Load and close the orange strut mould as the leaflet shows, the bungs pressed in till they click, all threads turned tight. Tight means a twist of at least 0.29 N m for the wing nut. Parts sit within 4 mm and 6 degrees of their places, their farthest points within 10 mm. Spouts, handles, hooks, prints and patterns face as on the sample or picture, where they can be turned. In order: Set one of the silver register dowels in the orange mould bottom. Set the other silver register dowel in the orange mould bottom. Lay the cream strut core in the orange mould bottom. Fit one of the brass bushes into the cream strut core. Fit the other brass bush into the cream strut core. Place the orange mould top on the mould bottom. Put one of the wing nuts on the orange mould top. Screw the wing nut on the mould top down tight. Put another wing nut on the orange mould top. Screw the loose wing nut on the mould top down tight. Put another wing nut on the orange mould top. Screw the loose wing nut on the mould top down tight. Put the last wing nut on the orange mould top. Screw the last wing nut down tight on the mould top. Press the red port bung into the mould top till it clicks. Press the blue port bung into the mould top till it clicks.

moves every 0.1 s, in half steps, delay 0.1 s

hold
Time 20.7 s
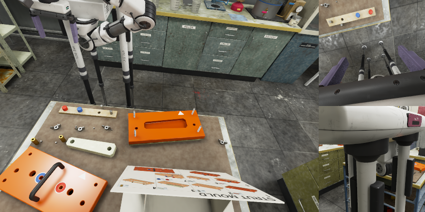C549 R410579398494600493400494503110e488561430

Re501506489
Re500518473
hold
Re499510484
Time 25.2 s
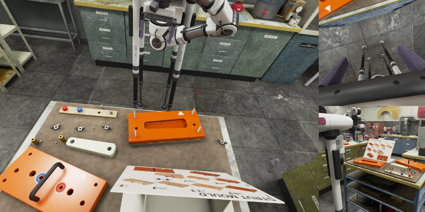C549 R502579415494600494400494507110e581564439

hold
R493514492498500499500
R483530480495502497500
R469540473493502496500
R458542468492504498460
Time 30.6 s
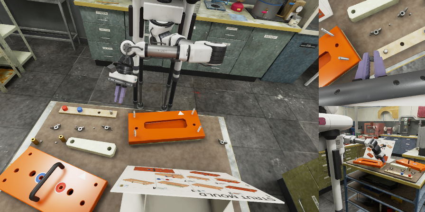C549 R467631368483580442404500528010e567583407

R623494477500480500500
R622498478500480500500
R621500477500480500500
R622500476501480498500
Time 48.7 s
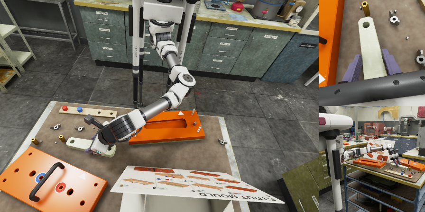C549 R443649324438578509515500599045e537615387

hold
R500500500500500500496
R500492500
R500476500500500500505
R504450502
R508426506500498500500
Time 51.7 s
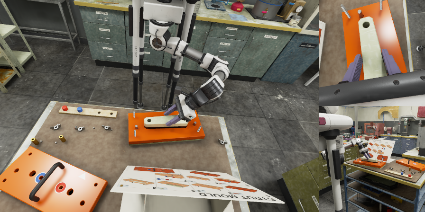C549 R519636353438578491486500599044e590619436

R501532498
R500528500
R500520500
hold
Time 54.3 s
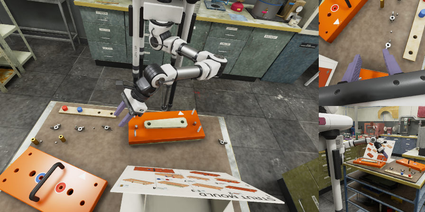C549 R467627341444577468450500587047e572599408

R384500473498466499500
R382500472500466500497
R383500471499468502500
R385504472497468501500
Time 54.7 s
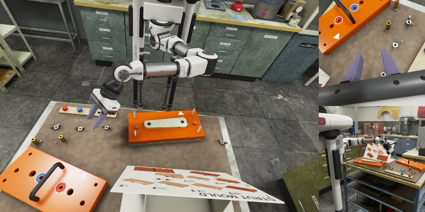C549 R443627336453577457432499573040e553589395

R385506474498468499500
R385508474498470499500
R385512474499472502500
R386518472499472502500
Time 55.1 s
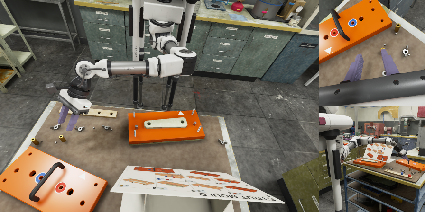C549 R420628330463577448418499557040e528585386

R387524475498474499500
R395534477498478499500
R409544481498484499500
R435550483500488500500
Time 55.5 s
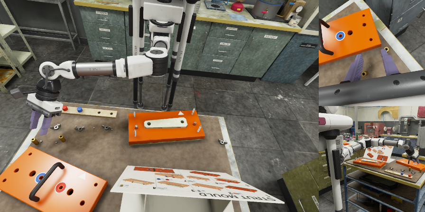C549 R397632326472577442410499543040e500587384

R462546490
R486534493
R497516496
R501506498
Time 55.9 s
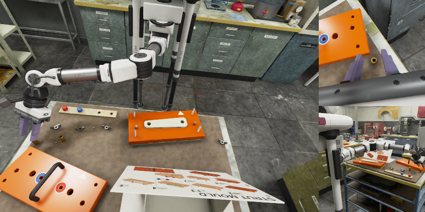C549 R387641324475577441407499538040e488593385

hold
hold
R502518501
R502534501
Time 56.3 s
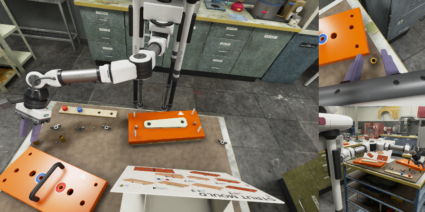C549 R387641324475577441407499538040e488593385

R500532500
hold
hold
hold
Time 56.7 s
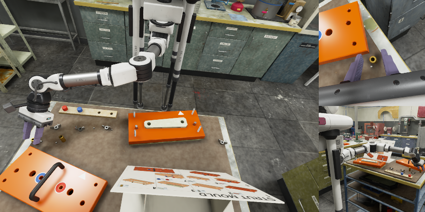C549 R387646324475577441407499538040e488596385

hold
R499502502498500499460
hold
hold
hold
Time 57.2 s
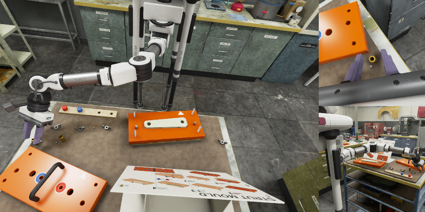C549 R387646324475576440407500538032e488596385

hold
hold
R502496501
R502482501
R508466502
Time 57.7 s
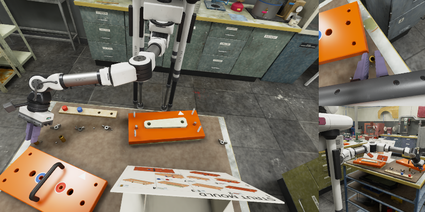C549 R387646324475576440407500538014e488595385

R530454506
R559448512500498500500
R589454515502496501500
R605462519502494501500
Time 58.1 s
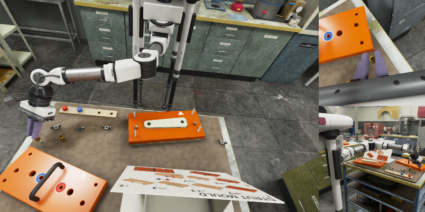C549 R393638325475576440407500538014e494591384

R615472521501492498500
R618478523501492498500
R620484524501490498500
R621488522501490498500
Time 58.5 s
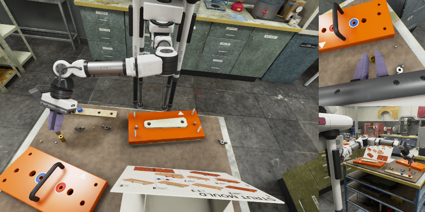C549 R415631329478576439406500533014e515584385

R619488521500490500500
R621490522502488501500
R621492522502488501500
R621494522501488498500e598482549
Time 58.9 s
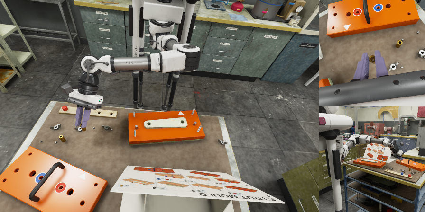C549 R439629334482576437404499527014e537581390

R621494522501488498500
R621494522501488498500
R621494522500488500500
R621496522500490500500
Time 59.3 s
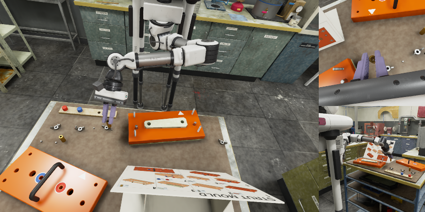C549 R463627339488576436402500519014e556578400

R621498522500490500500
R621498522502490501500
R621498522500488500500
R621498522500488500500
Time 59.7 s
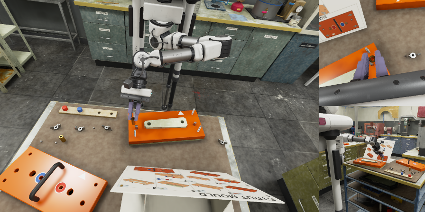C549 R487627343492576435401500512014e574580416

R620498524501490498500
R620500524501492498500
R618502523500492500500
R617506520500492500500e543518602
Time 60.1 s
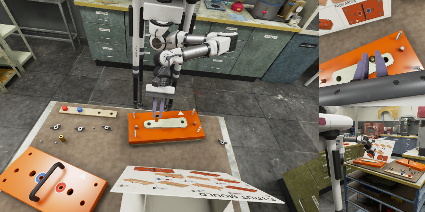C549 R511626348497576435400500505014e588583435

R608508520500494500500
R596514519500496500500
R571518515500496500500
R546518507
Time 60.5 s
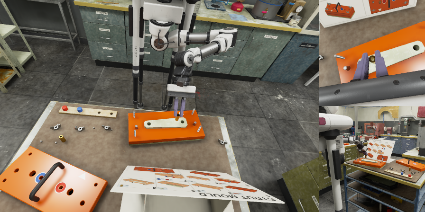C549 R533628352499576435400500501014e595587455

R521512504
hold
hold
hold
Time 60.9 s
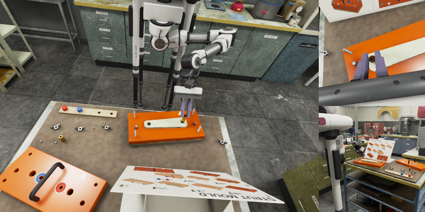C549 R539630353500576435400500500014e597590460

R498514499
R498528499
R497536501
R499532502
R500530500
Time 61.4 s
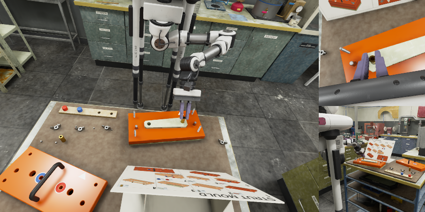C549 R538635353500576435400500500014e597592459

R500524500
R500516500
hold
hold
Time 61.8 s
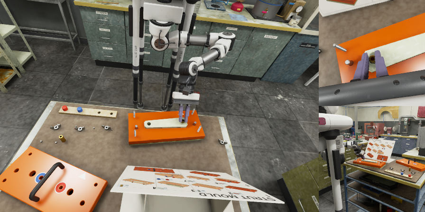C549 R538639353500576434400500500014e597595459

R500504500502500501516
hold
hold
hold
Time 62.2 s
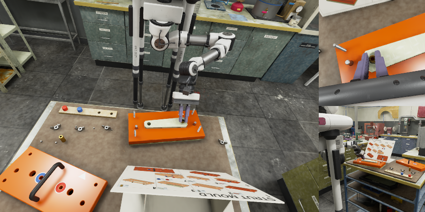C549 R538639353500576434400500500014e597595459

hold
hold
R500496500
R500484500
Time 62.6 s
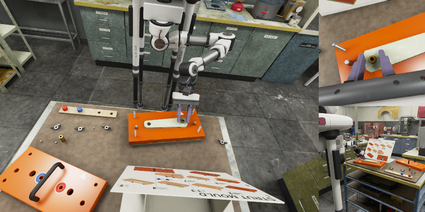C549 R538640353500576435400500500030e597595459

R496470500
R476464495
R449468490500502500510
R418476481500504500500
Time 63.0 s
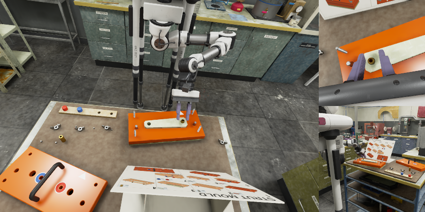C549 R535634352500576435400500500030e597592458

R396484480500508500500e470468412
R382490477500510500500e461472398
R380496476500510500500
R378500475500510500500
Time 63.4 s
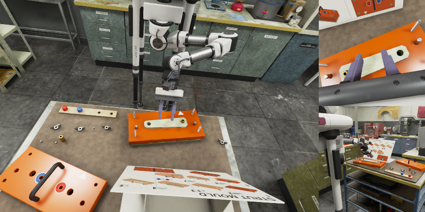C549 R515631348496576435400500505040e591587441

R380502476500512500500
R379502478500514500500
R379502478500514500500
R377504477500514500500
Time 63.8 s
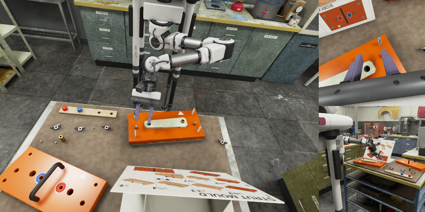C549 R491632344491576436401500513040e580585420

R377506477500514500500e418494419
R379506478500514500500e414496426
R379506478500514500500e409496432
R379506478502514501500e410508438
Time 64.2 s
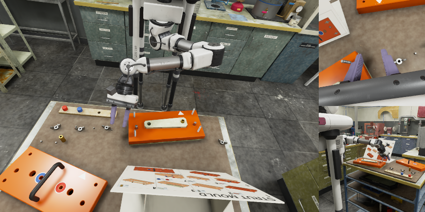C549 R466633339485577437403500523040e563584403

R379508478502512501500e403506443
R379510478500512500500e401510448
R379510478500512500500
R382512477499512502500
